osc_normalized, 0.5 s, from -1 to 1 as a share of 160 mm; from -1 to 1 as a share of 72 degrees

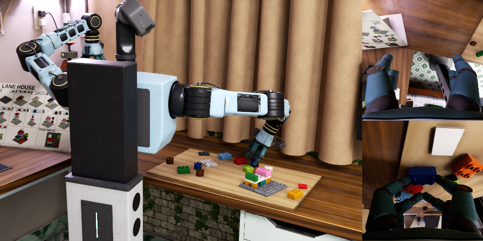R 525 -332 792, -12 45 -88, -97 -23 1, 41, tips 19 -28 130, 19 29 131, -19 6 124, -19 -6 123. L 453 349 1106, 0 0 -100, 0 -100 0, 112, tips 19 66 131, 19 -66 131, -19 -66 131, -19 66 131. Base. Camera -1283 -651 1453, 91 32 -27, 33 -94 1

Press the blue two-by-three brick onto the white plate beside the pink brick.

[-0.484, -0.133, 0.351, 0.000, -0.004, 0.264, 0.53, 0.000, 0.014, -0.001, 0.000, -0.016, -0.011, 0.000, 0.001, 0.007, 0.000, 0.000, 0.000, 0.000, 0.000, 0.000, 0.000, 0.000, 0.000, -1.00, 0.000, 0.000, 0.000, 0.000, 0.000, 0.000, 0.000, 0.000, 0.000, 0.000, 0.000, 0.000, 0.000, 0.000, 0.000]
